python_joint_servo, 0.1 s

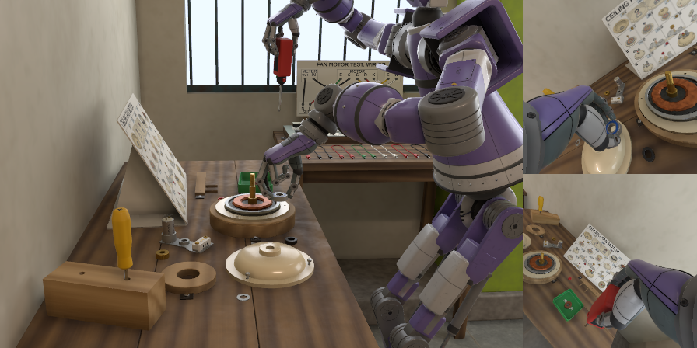R joints 127 86 -69 127 -85 85 -151, 388 -297 392, 0 0 -100, 97 24 0, 36, tips 17 13 124, 22 63 126, 4 65 124, -10 43 55. L joints 78 64 -74 133 31 -78 76, 444 200 129, 4 0 -100, -100 -8 -4, 27, tips 15 -25 124, 24 -66 125, 6 -67 125, -10 -43 56. Torso joints 457. Base. Camera 574 1307 509, -8 -95 -29, -100 8 1
right.servo_j([2.225, 1.508, -1.198, 2.221, -1.484, 1.483, -2.636])
right.gripper.move(0.036)
right.move_thumb(0.017, 0.013, 0.124)
right.move_index(0.022, 0.063, 0.126)
right.move_middle(0.004, 0.065, 0.124)
right.move_ring(-0.010, 0.043, 0.055)
left.servo_j([1.367, 1.116, -1.291, 2.321, 0.537, -1.354, 1.335])
left.gripper.move(0.027)
left.move_thumb(0.015, -0.025, 0.124)
left.move_index(0.024, -0.066, 0.125)
left.move_middle(0.006, -0.067, 0.125)
left.move_ring(-0.010, -0.043, 0.056)
torso.move(0.457)
base.move(0.000, 0.000, 0.000)

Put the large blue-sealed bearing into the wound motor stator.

right.servo_j([2.231, 1.506, -1.193, 2.218, -1.480, 1.489, -2.637])
right.gripper.move(0.021)
right.move_thumb(0.020, 0.057, 0.110)
right.move_index(0.021, 0.043, 0.118)
right.move_middle(0.005, 0.047, 0.115)
left.servo_j([1.453, 0.936, -1.313, 2.276, 0.566, -1.473, 1.345])
left.gripper.move(0.012)
left.move_thumb(0.017, -0.045, 0.119)
left.move_index(0.022, -0.056, 0.123)
left.move_middle(0.006, -0.058, 0.121)
left.move_ring(-0.010, -0.042, 0.056)
torso.move(0.456)
